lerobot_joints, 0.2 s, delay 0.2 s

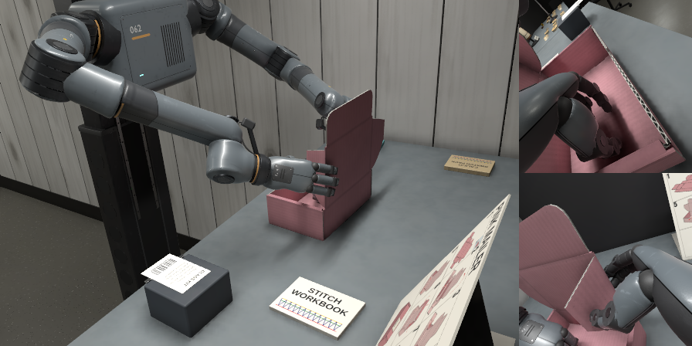R joints 73 61 -98 104 133 14 27, 609 -43 165, 3 89 -46, 100 -3 1, 45, tips 17 17 123, 26 79 125, 6 79 124, -16 81 121. L joints 35 40 -46 87 83 -64 -58, 541 112 18, -1 1 -100, 0 100 1, 26, tips 16 -15 123, 26 -72 123, 6 -44 73, -13 -41 65. Torso joints 694. Base. Camera 1089 -875 627, -55 72 -43, 81 58 -8
{"right_j1.pos": 73.4, "right_j2.pos": 61.3, "right_j3.pos": -98.3, "right_j4.pos": 103.9, "right_j5.pos": 132.7, "right_j6.pos": 14.3, "right_j7.pos": 27.2, "right_grip.pos": 47, "right_thumb_x.pos": 16.5, "right_thumb_y.pos": 17.4, "right_thumb_z.pos": 123.2, "right_index_x.pos": 26.4, "right_index_y.pos": 78.5, "right_index_z.pos": 124.6, "right_middle_x.pos": 5.6, "right_middle_y.pos": 79.3, "right_middle_z.pos": 124.3, "right_ring_x.pos": -15.7, "right_ring_y.pos": 81.2, "right_ring_z.pos": 121.2, "left_j1.pos": 35.0, "left_j2.pos": 40.1, "left_j3.pos": -45.9, "left_j4.pos": 86.6, "left_j5.pos": 83.2, "left_j6.pos": -64.4, "left_j7.pos": -57.7, "left_grip.pos": 27, "left_thumb_x.pos": 16.3, "left_thumb_y.pos": -15.3, "left_thumb_z.pos": 123.0, "left_index_x.pos": 25.8, "left_index_y.pos": -71.8, "left_index_z.pos": 123.2, "left_middle_x.pos": 5.6, "left_middle_y.pos": -44.0, "left_middle_z.pos": 73.2, "left_ring_x.pos": -13.2, "left_ring_y.pos": -41.0, "left_ring_z.pos": 64.9, "t1.pos": 693.5, "forward.pos": 0.0, "left.pos": 0.0, "turn_left.pos": 0.0}

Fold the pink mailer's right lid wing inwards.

{"right_j1.pos": 73.8, "right_j2.pos": 60.3, "right_j3.pos": -98.4, "right_j4.pos": 102.9, "right_j5.pos": 133.2, "right_j6.pos": 14.2, "right_j7.pos": 27.2, "right_grip.pos": 56, "right_thumb_x.pos": 17.3, "right_thumb_y.pos": 12.5, "right_thumb_z.pos": 123.4, "right_index_x.pos": 26.6, "right_index_y.pos": 79.6, "right_index_z.pos": 124.4, "right_middle_x.pos": 5.6, "right_middle_y.pos": 78.9, "right_middle_z.pos": 124.4, "right_ring_x.pos": -15.7, "right_ring_y.pos": 78.2, "right_ring_z.pos": 121.2, "left_j1.pos": 34.4, "left_j2.pos": 39.1, "left_j3.pos": -46.1, "left_j4.pos": 84.3, "left_j5.pos": 83.9, "left_j6.pos": -63.7, "left_j7.pos": -59.9, "left_grip.pos": 28, "left_thumb_x.pos": 16.6, "left_thumb_y.pos": -17.1, "left_thumb_z.pos": 123.4, "left_index_x.pos": 26.0, "left_index_y.pos": -75.7, "left_index_z.pos": 124.5, "left_middle_x.pos": 5.6, "left_middle_y.pos": -44.0, "left_middle_z.pos": 73.3, "left_ring_x.pos": -13.2, "left_ring_y.pos": -41.0, "left_ring_z.pos": 65.0, "t1.pos": 692.6, "forward.pos": 0.0, "left.pos": 0.0, "turn_left.pos": 0.0}
